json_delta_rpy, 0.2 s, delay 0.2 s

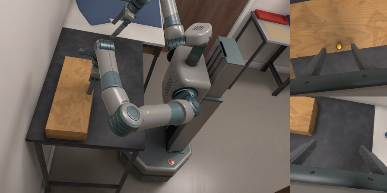R 474 -253 211, 48 1 -88, 0 -100 -1, 128. L 555 134 132, 17 0 -98, -1 -100 0, 74. Base. Camera 510 915 1054, -19 -62 -76, -97 2 23

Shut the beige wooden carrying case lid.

{"left": {"position": {"x": -25.3, "y": 24.6, "z": 12.4}, "rotation": {"roll": -0.3, "pitch": -3.2, "yaw": 0.0}, "grip": 0.75}}
